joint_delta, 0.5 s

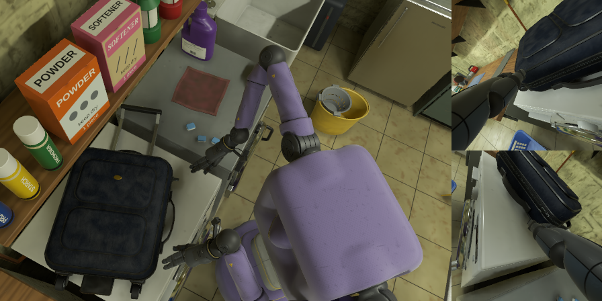R joints 17 109 -61 144 10 -37 91, 277 -392 65, -6 0 -100, 100 0 -6, 27, tips 51 88 63, 26 130 84, 7 130 84. L joints 54 -7 -56 98 6 -110 58, 473 -61 155, 0 0 -100, -100 0 0, 26, tips 51 -88 63, 26 -130 85, 7 -130 85. Torso joints 372. Camera 585 114 1357, -26 -38 -89, -94 33 13

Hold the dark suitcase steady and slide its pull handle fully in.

R498546500406531626496501t500500500i500500500m500500499 L540505486474543524507499t501500501i500501501m500501501
